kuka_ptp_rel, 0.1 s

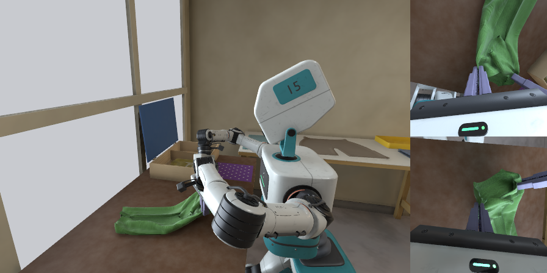R joints 97 52 -80 113 -66 83 -93, 390 -117 109, -6 41 -91, 41 84 35, 3. L joints 120 43 -104 121 -63 61 -70, 369 49 110, 4 -41 -91, 60 -72 35, 4. Torso joints 203. Base. Camera 281 815 631, 11 -96 -27, -99 -12 0

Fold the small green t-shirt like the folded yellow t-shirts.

R: PTP_REL {A1 0.44, A2 1.20, A3 0.48, A4 0.56, A5 1.42, A6 -0.44, A7 3.88}
R: GRIP(1.0)
L: PTP_REL {A1 1.40, A2 1.13, A3 -0.29, A4 0.98, A5 0.98, A6 -0.92, A7 3.90}
L: GRIP(0.8)
